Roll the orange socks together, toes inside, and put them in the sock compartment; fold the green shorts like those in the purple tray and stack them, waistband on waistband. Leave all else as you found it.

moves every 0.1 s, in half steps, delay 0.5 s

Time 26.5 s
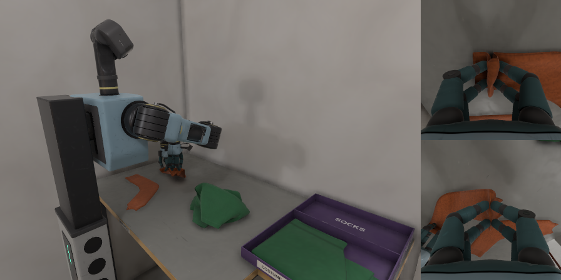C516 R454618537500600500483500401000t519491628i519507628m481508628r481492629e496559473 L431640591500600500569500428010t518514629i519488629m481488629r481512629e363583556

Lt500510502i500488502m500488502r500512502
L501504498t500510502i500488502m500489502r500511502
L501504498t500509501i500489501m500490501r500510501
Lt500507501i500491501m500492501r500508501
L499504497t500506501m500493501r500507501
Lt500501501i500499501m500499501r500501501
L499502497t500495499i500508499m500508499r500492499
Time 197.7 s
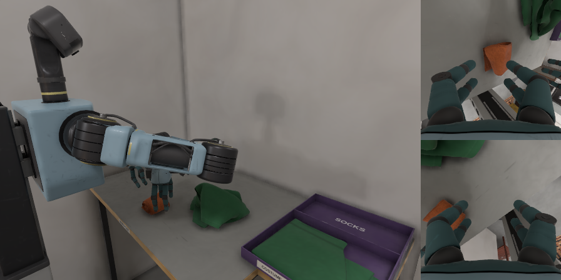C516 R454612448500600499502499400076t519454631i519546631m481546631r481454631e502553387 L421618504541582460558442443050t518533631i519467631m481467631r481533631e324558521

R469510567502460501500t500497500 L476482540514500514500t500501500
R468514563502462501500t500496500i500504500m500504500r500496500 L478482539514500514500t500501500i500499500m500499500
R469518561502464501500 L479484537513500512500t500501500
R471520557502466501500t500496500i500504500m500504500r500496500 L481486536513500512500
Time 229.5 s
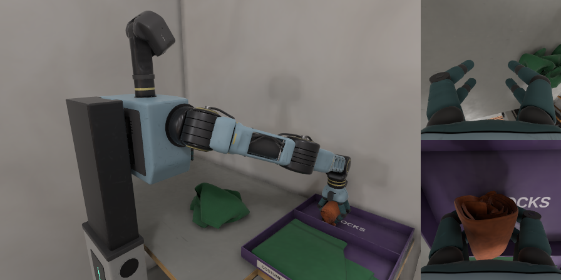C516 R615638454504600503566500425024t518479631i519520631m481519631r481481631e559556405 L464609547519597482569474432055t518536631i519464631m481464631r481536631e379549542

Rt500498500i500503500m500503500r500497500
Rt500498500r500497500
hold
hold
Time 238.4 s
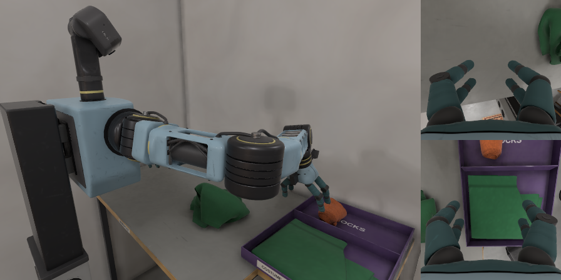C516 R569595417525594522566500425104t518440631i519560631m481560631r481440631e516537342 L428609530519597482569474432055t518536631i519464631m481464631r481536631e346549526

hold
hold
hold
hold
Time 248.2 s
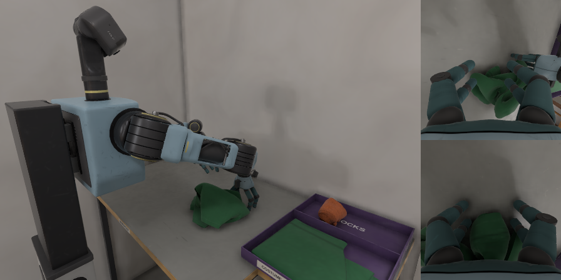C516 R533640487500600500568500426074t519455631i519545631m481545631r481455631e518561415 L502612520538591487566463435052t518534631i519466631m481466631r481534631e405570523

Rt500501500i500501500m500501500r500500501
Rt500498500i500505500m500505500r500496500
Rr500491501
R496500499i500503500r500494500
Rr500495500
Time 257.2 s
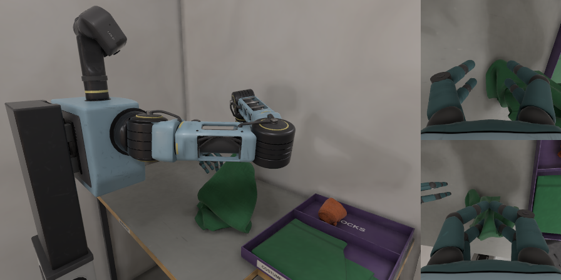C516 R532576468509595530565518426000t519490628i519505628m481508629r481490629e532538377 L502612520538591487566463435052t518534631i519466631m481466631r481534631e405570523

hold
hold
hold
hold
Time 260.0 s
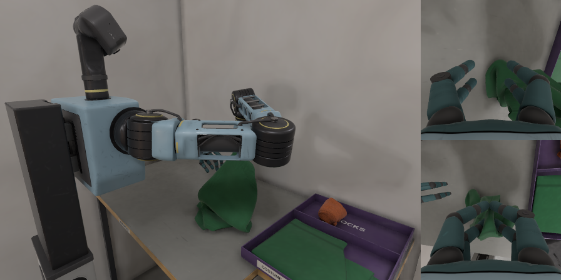C516 R532574468509595530565517426000t519490628i519505628m481508629r481490629e532536377 L502611520538591487566463435052t518534631i519466631m481466631r481534631e405569523

R498442499e500444504 L496444499e503444499
R498442499e500444504 L496444499e503444499
R498440499e500444504 L496442499e503442499
R496440499e500444504 L498442499e504442500
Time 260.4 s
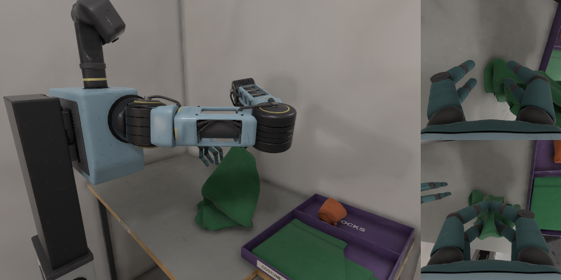C516 R532565468508595530565517426000t519490628i519505628m481508629r481490629e532528377 L502601520538591487566463435052t518534631i519466631m481466631r481534631e405560523

R496444499e500446504 L498444499e504444500
R496446499e500448504 L498446499e504446500
R498446499e500448504 L496446499e503448499
R498444499e500448504 L496446499e503446499
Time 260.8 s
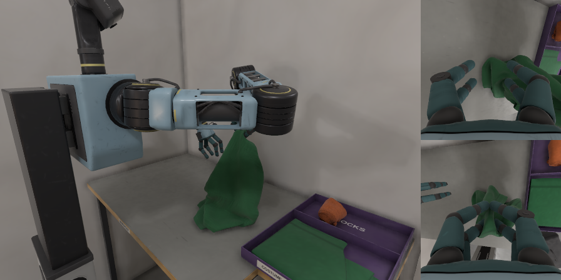C516 R532555468508595530565517426000t519490628i519505628m481508629r481490629e532518377 L502592520538591487566463435052t518534631i519466631m481466631r481534631e405551523

R496444499e500446504 L496446499e503446499
R496444499e500446504 L498446499e503446499
R496446499e500446504 L498446499e504446500
R496446499e500448504 L498448499e505448498
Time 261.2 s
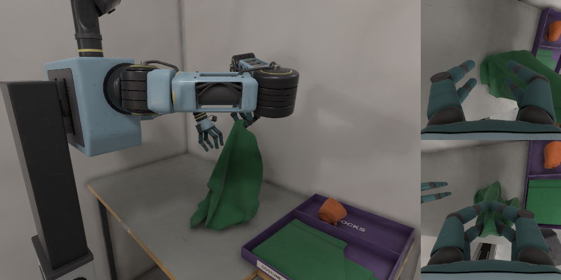C516 R532546468508595530565517426000t519490628i519505628m481508629r481490629e532509377 L502583520538591487566463435052t518534631i519466631m481466631r481534631e405542523

R496450499e500450504 L496452499e503448497
R496458499e499452502 L496460499e501452496
R496472499 L496472499e501466496
R496484499499500502500
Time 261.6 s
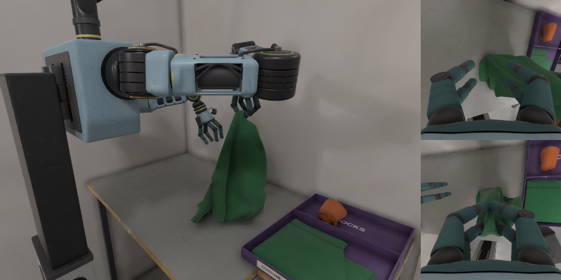C516 R532538468509595530565517426000t519490628i519505628m481508629r481490630e532501377 L502574520538591487566463435052t518534631i519466631m481466631r481534631e405533523

hold
hold
R498496499
hold
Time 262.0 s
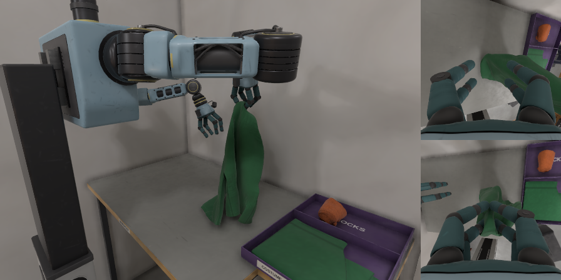C516 R532530468509595530565518426000t519490628i519505628m481508629r481490630e532492377 L502566520538591487566463435052t518534631i519466631m481466631r481534631e405525523

hold
hold
B498500500
B489502500
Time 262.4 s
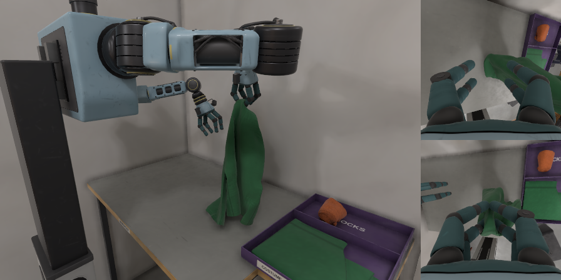C516 R532528468508595530565518426000t519490628i519505628m481508629r481490630e532490377 L502565520538591487566463435052t518534631i519466631m481466631r481534631e405522523

B474505500
B459508500
B449509500
B445510500
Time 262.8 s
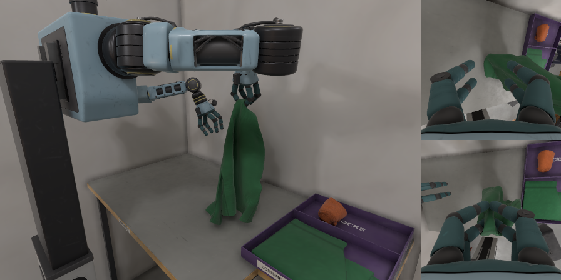C516 R532528468508595530565518426000t519490628i519505628m481508629r481490630e532490377 L502564520538591487566463435052t518534631i519466631m481466631r481534631e405522523

B447509500
B455508500
B468506500
B485503500
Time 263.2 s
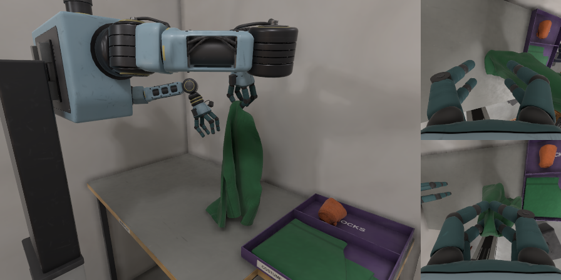C516 R526529464507595530565518426000t519490628i519505628m481508629r481490630e524490371 L496565516538592486567463435052t518534631i519466631m481466631r481534631e396523518

hold
hold
hold
hold
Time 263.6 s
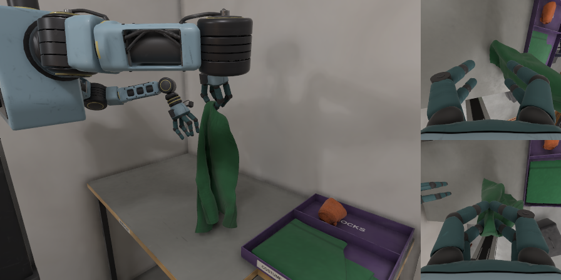C516 R503527450509595530565518426000t519490628i519505628m481508629r481490630e506490359 L474563501539591487566463435052t518534631i519466631m481466631r481534631e379522505

hold
hold
hold
hold
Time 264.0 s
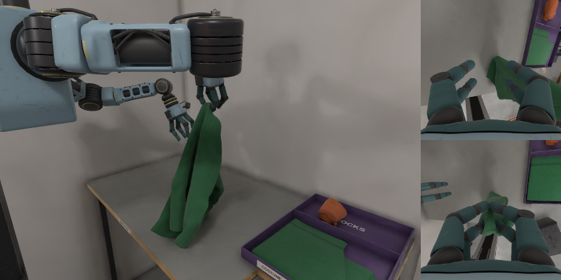C516 R503528449508595530565518426000t519490628i519505628m481508629r481490630e502490357 L473565501538591487566463435052t518534631i519466631m481466631r481534631e376522503

hold
hold
hold
hold
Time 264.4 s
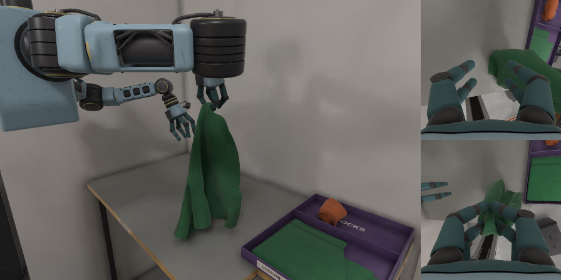C516 R502528448508595530565518426000t519490628i519505628m481508629r481490630e502490357 L472564500538591487566463435052t518534631i519466631m481466631r481534631e375522503

hold
hold
R497496503497506501500 L490498503505506498500
R494492504497514503500 L481498505510512496500
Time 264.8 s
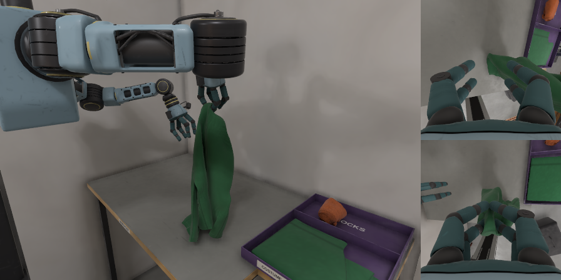C516 R503528449508595530565518426000t519490628i519505628m481508629r481490630e502490357 L473565501538591487566463435052t518534631i519466631m481466631r481534631e375522503

R490486504495520502500 L469498507515516495500
R488484504495522502500 L464498509517518494500t500501500r500501500
R488484504495522502500 L465498507517518494500
R490484504495522502500 L467498508517518494500
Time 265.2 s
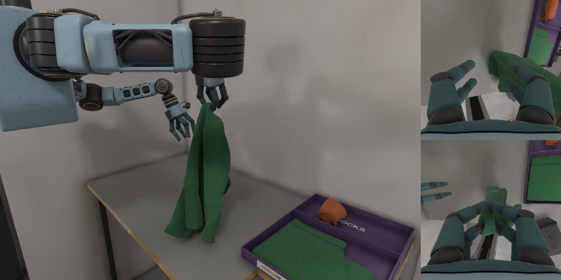C516 R502528449508595530565518426000t519490628i519505628m481508629r481490630e502490357 L473564500538591487566463435052t518534631i519466631m481466631r481534631e375522503

R489486506495522502500 L468498509517518494500
R491486507495522502500 L468498509519520495500i500499500m500499500
R489486506494522504500 L467498506519520495500
R489484506494524504500 L465498506519520495500
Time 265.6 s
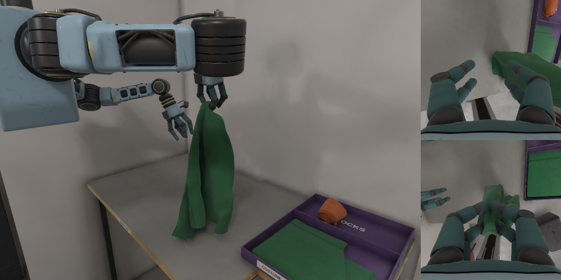C516 R502527449509596527558517420000t519490628i519505628m481508629r481490630e503489360 L469564502540591490560466428052t518534631i519466631m481466631r481534631e371523505

R487484506494524504500 L465498506519520495500
R487484506495526502500 L465496506519522495500
R486484507493526501500 L465496506520522493500
R486484507492528503500 L465496506520522493500t500501500i500499500r500501500
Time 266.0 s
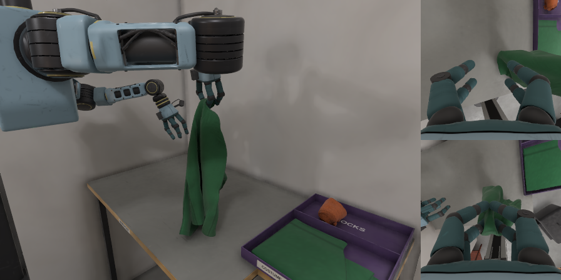C516 R500525450511597523548515413000t519490628i519505628m481508629r481490630e503488363 L464564503542591496551472419053t518535631i519466631m481466631r481535631e365522506

R486484507492528503500m500477487 L465496506522522494500
R486484507494528504500 L467496506522524494500
R486484509494528504500 L466496504523524492500
R484482509494530504500 L467496502525524493500m500499500r500501500
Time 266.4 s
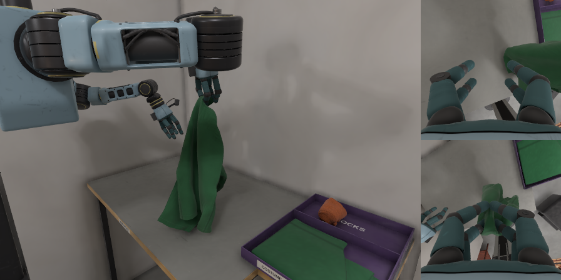C516 R499523452512598518535513407000t519490628i519505628m481508629r481490630e503487368 L459564504544590501540481411053t518535631i519465631m481465631r481535631e358522508

R484482509492530503500 L466496499525526493500
R484482509492530503500e492476531 L468494500525526493500
R486484509492532503500e490466530 L468496498525526493500
R485482511494532504500e489470532 L470496499525526491500t500501500i500499500m500499500r500501500
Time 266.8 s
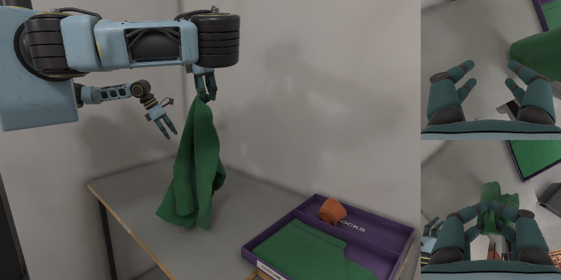C516 R497521453513598512520509402000t519490628i519505628m481508629r481490630e502485373 L454563506548587506528491404054t518536631i519465631m481465631r481535631e351520509

R483482510494534504500e487466532 L471494497525528491500
R483482510494534504500e486466529 L472494495523526490500
R480482512496536505500 L473496493513520488500
R480480512500538506500 L473494493502514484500
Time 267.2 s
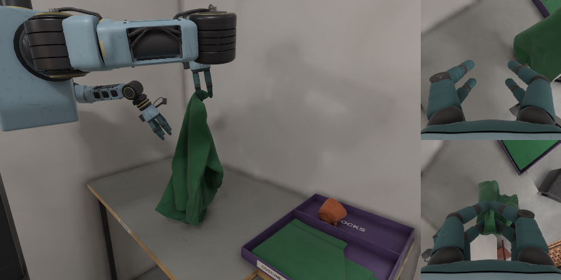C516 R495518455513599506503505400000t519490628i519505628m481509629r481490630e501483378 L449563506553584510514503401055t518536631i519465631m481464631r481536631e343518509

R480480513502540505500e489480522 L473494493495510481500
R480480513505540504500e489472517 L473492493493508480500i500499500m500499500
R478480513505540504500e488472519 L475492492491508479500
R477480514505540504500 L475490492491508479500
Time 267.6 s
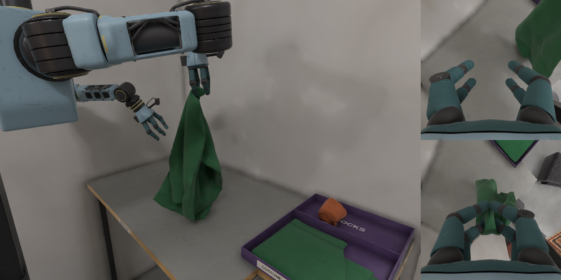C516 R492516457511599500484501401000t519490628i519505628m481509629r481490629e499477383 L444562506559580514499517402056t518536631i519464631m481464631r481536631e336515509

R477480514504540506500 L475490492491510479500
R477482514504542506500 L475490492492508482500
R477482514504542506500 L478490491492508482500
R477484514503540503500 L480492490492508482500t500501500i500499500r500501500
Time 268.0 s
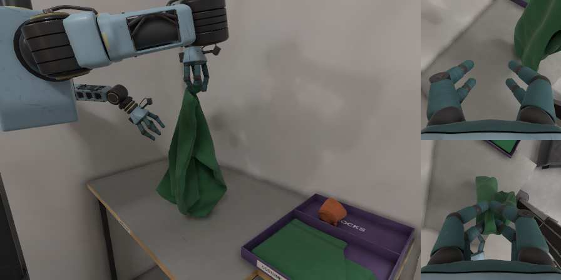C516 R489513459508600497463501407000t519490628i519505628m481509629r481490629e497473386 L440561505567573509494518402056t518536631i519464631m481464631r481536631e328511508

R478484513503538503500 L480492490491508479500
R478484513503538503500 L480492490491508479500
R478486511505538504500 L480494486492508482500
R481488510505538504500 L483492484492508482500
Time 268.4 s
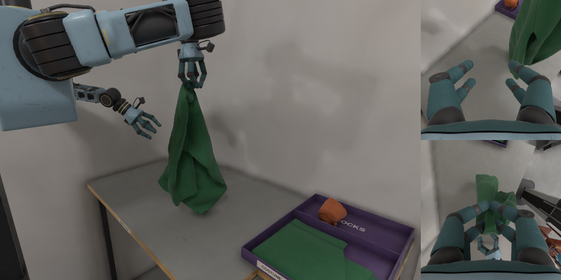C516 R485510462505600498443501418000t519490628i519505628m481509629r481490629e495471389 L437559504576565503491514401057t518536631i519463631m481463631r481536631e320506506

R484490509505538504500 L483494483492508482500
R486492507503536503500 L486494486492506482500t500501500m500499500r500501500
R486494507503536503500e492492510 L488496487493504484500
R487494506501534503500e493490508 L491498486494504487500
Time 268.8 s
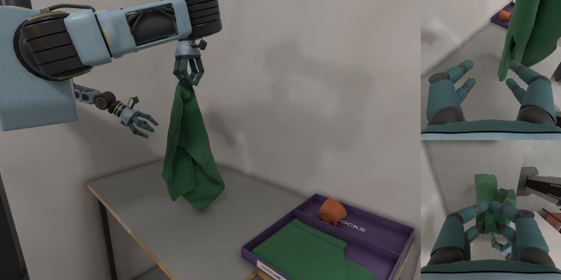C516 R482508465503600498426501433000t519490628i519505628m481509629r481490629e494469392 L434558503582557496488511401058t518537631i519463631m481463631r481537631e316501505

R487492506502534501500e494486509 L492496482494504487500
R488496504502532501500 L493498480494502487500
R488496504502532501500 L494496478494502487500
R488494502500532500500 L496496477494502487500i500499500m500499500r500501500
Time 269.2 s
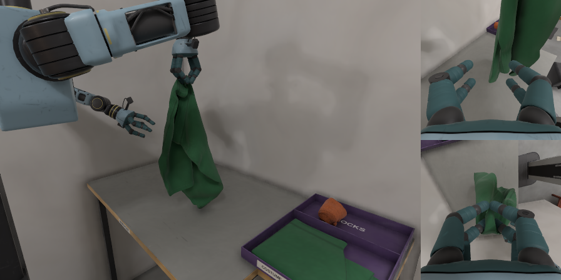C516 R479507467501600500413501451000t519490628i519505628m481509629r481490629e492469394 L431557501587548490485508401058t518537631i519463631m481463631r481537631e313498504

R490494503500530500500 L496498477494502487500
R490494503500530500500 L498498478494502487500
R492496503502528501500 L499498476496502488500
R490496503502528501500 L500498474496502490500
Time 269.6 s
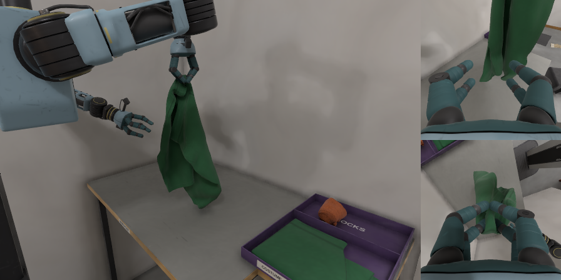C516 R477506469500600500405500468000t519490628i519505628m481509629r481490629e491467395 L430556499590541487483505402059t518538631i519463631m481463631r481537631e311500502

R493496501502528501500 L500498474496502490500
R493496501500528500500 L500498474496502490500
R493496501500526500500 L501498475496502490500
R491498501501526498500 L501498475496502490500t500501500i500499500e495540470
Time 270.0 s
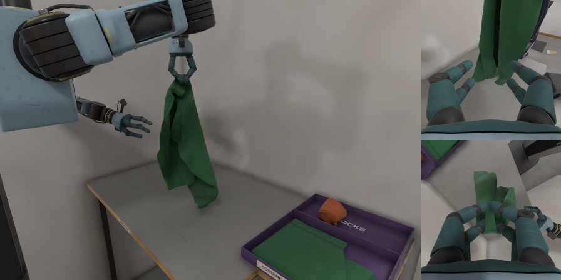C516 R475506470500600500401500485000t519490628i519505628m481509629r481490629e490467396 L429556496593534485482503402059t518538631i519462631m481462631r481538631e308506498

R494498500503526499500 L501498475496502490500e496540468
R494498500503524499500 L501498475495502491500e497538469
R497496497502516501500
L501498487
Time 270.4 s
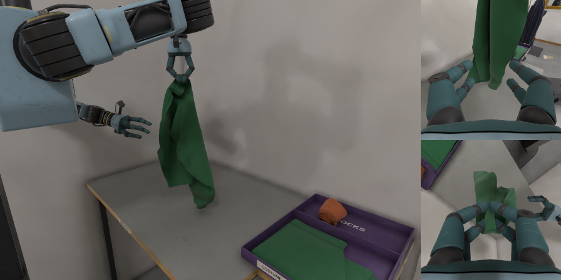C516 R474505471500600500400500501000t519490628i519505628m481509629r481490629e489466397 L430556492594528483482502402059t518538631i519462631m481462631r481538631e307512494

R500496496500504500500
R499498497
R499498497
hold
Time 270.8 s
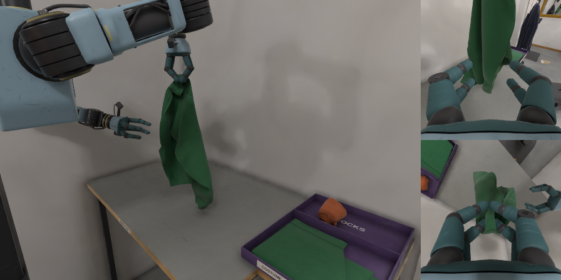C516 R473505472500600500401500516000t519490628i519505628m481509629r481490629e489465398 L430556488596522481481500402061t518539631i519462631m481462631r481538631e306518489

hold
hold
R501496492 L500498494
hold
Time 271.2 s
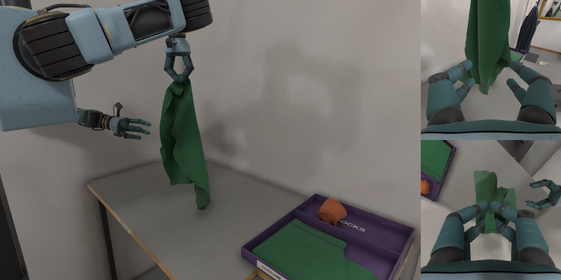C516 R473505472500600500402500520000t519490628i519505628m481509629r481490629e489465398 L430556487596521481480500402061t518539631i519462631m481462631r481538631e306520488

hold
hold
hold
hold
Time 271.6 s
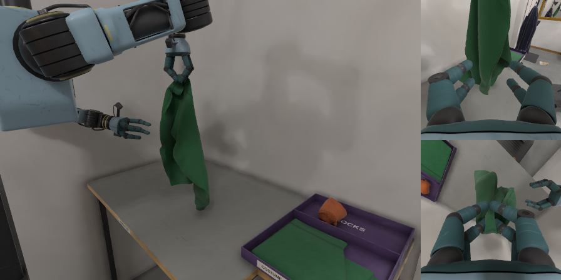C516 R473505472500600500402500520000t519490628i519505628m481509629r481490629e489465398 L430555487596521481480500402061t518539631i519462631m481462631r481538631e306519488

hold
hold
hold
hold
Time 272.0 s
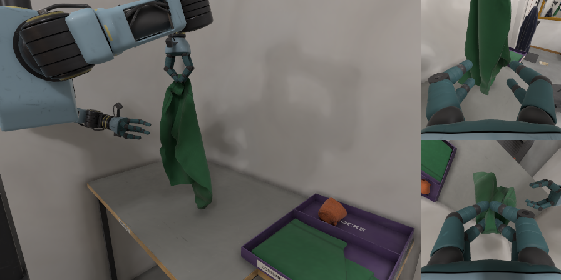C516 R473505471500600500402500520000t519490628i519505628m481509629r481490629e489465398 L431555487596521481480500402061t518539631i519462631m481462631r481538631e306520488

hold
hold
hold
hold
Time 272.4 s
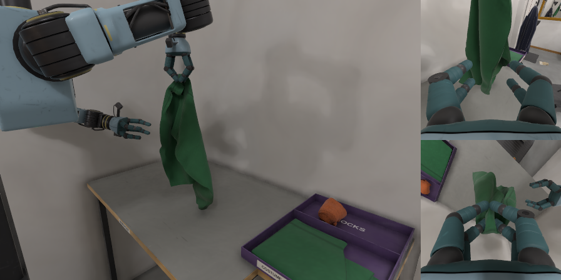C516 R473505472500600500402500520000t519490628i519505628m481509629r481490629e489465398 L431555487596521481480500402061t518539631i519462631m481462631r481538631e306520488

hold
hold
hold
hold
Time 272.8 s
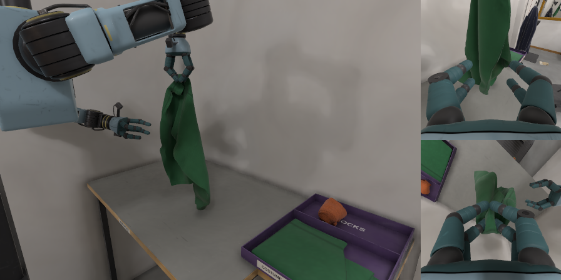C516 R473505471500600500402500520000t519490628i519505628m481509629r481490629e489465398 L431555487596521481480500402061t518539631i519462631m481462631r481538631e306520488

hold
hold
hold
hold
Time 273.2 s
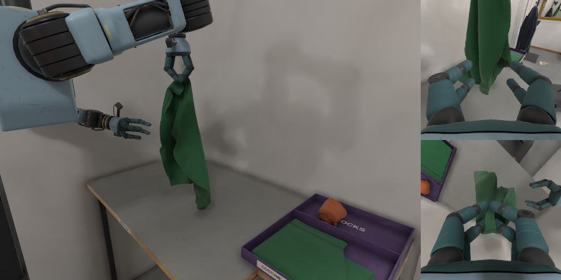C516 R473505471500600500402500520000t519490628i519505628m481509629r481490629e489465398 L431555487596521481480500402061t518539631i519462631m481462631r481538631e306520488

hold
hold
hold
hold
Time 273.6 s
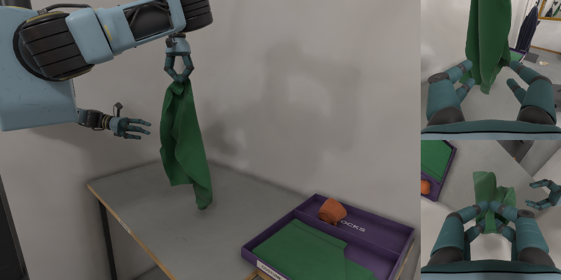C516 R473505471500600500402500520000t519490628i519505628m481509629r481490629e489465398 L431555487596521481480500402061t518539631i519462631m481462631r481538631e306520488

hold
hold
hold
hold
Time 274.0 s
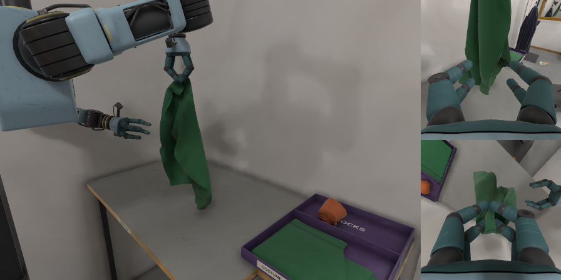C516 R473505471500600500402500520000t519490628i519505628m481509629r481490629e489465398 L431555487596521481480500402061t518539631i519462631m481462631r481538631e306520488

R498514495 L489510496
R498528495 L481522494502500501500e490512477
R496542494 L473532493501500503500e486514471
R496546494 L470534494502500505500e488512471
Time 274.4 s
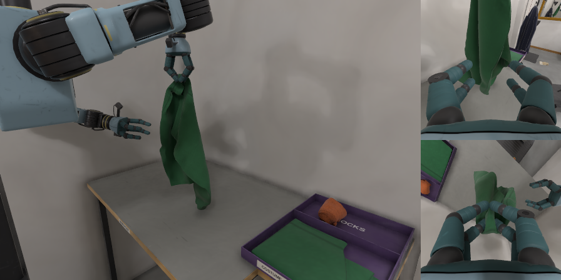C516 R473505471500600500402500520000t519490628i519505628m481509629r481490629e489465398 L431555487596521481480500402061t518539631i519462631m481462631r481538631e306520488

R494548493 L470536494e488508476
R492550493 L470536494502500505500e489506478
R490552492 L471540493502500505500
R488554491502500501500 L470542490502500505500
R489554489 L471544486501500507500
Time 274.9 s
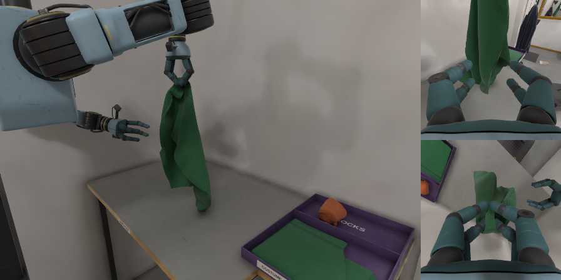C516 R473509471500600500402500520000t519490628i519505628m481509629r481490629e490467398 L428558487596521481480500402061t518539631i519462631m481462631r481538631e304521485

R487558488 L473544483
R484558487502502501500 L473548481501500507500
R477560487 L472550478501500507500
R474560485502504501500 L470552477501500507500
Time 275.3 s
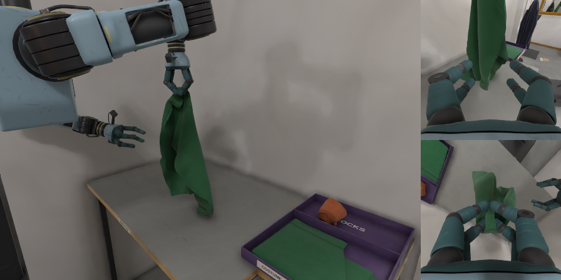C516 R471518471500600500402500520000t519490628i519505628m481509629r481490629e491470397 L423565486595524481480500402061t518539631i519462631m481462631r481538631e302522480

R469562481500504500500 L470552477501500507500
R465562480500504500500 L471554476501500507500
R463562479500504500500 L472554474503502510500
R462562476502504501500 L474554474e501508487
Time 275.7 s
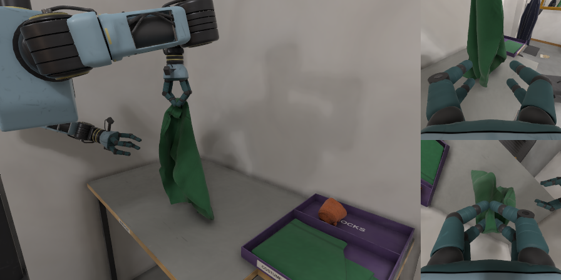C516 R469527470500600500402500520000t519490628i519505628m481509629r481490629e493474396 L419572484594527481480500402061t518539631i519462631m481462631r481538631e300524476

R460560477502504501500 L475552477503500508500e503508488
R460558476502504501500 L478552478501500507500e503510486
R460556477500504500500 L478550478501500507500e504512484
R461552478 L480548479501500507500e505514483
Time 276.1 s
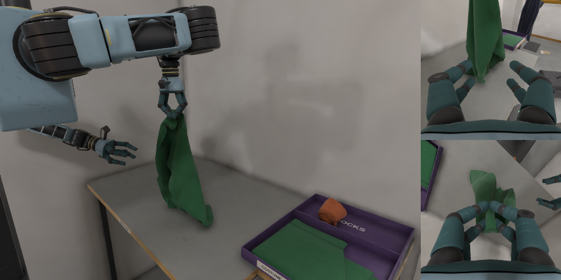C516 R465538468500600500402500522000t519490628i519505628m481509629r481490629e493479396 L414581481593531481480500402061t518539631i519462631m481462631r481538631e300526471

R461550478500502500500 L482544480
R461546478502502501500 L486542481502500505500
R464544477502504501500 L488540480
R466540478 L491538479500500504500
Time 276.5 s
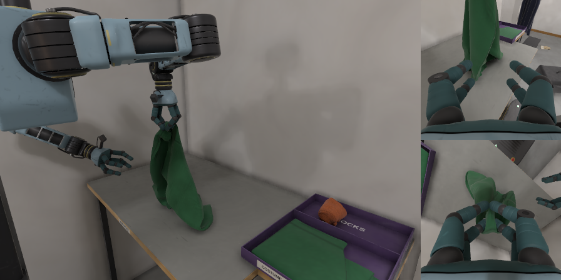C516 R458548464500600500403500524000t519490628i519505628m481509629r481490629e494483397 L410590477592535481480501402061t518539631i519462631m481462631r481538631e300527468

R466538478 L493536480500500504500
R467534480500502500500 L492534482500500504500
R465534480500502500500 L494532483500500504500
R467532480 L494532483
